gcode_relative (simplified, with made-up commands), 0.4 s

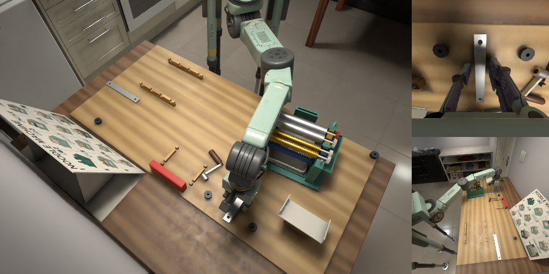R 912 23 35, 0 0 -100, -49 -87 0, 38. Base. Camera 1196 -11 795, -54 -9 -83, -12 99 -3

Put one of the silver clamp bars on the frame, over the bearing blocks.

G91 G1 X0.0 Y0.0 Z0.0 A0.0 B0.0 C0.0 S0.5
